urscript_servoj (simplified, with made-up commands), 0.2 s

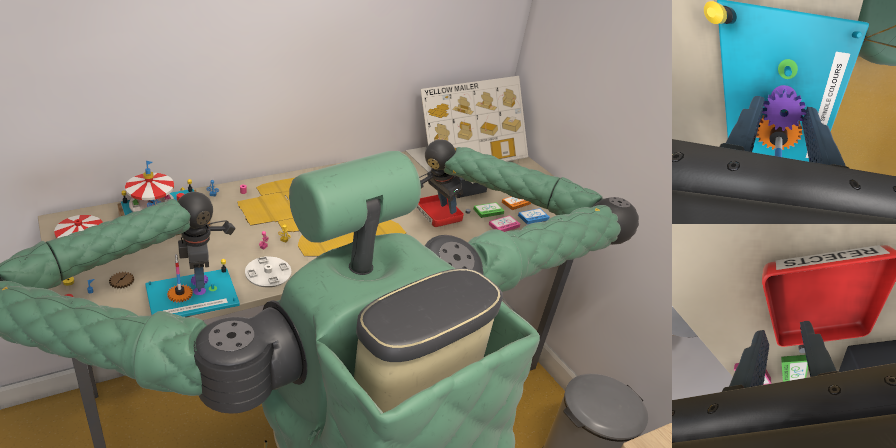R joints 112 98 -114 118 -112 97 -66, 519 -711 65, -3 -33 -94, 100 -7 0, 35. L joints 86 42 -90 126 86 -90 -26, 594 85 59, 0 1 -100, -94 33 1, 42. Torso joints 538. Camera -625 568 1155, 65 -49 -58, -56 -83 6
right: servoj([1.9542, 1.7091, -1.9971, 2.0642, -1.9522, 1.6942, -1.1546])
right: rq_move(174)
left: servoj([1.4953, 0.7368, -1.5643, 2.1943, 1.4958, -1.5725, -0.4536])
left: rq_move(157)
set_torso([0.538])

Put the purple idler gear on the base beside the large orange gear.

right: servoj([1.9718, 1.7306, -2.0049, 1.9711, -1.9982, 1.6638, -1.2815])
left: servoj([1.4870, 0.7380, -1.5704, 2.1934, 1.4829, -1.5655, -0.4546])
left: rq_move(180)
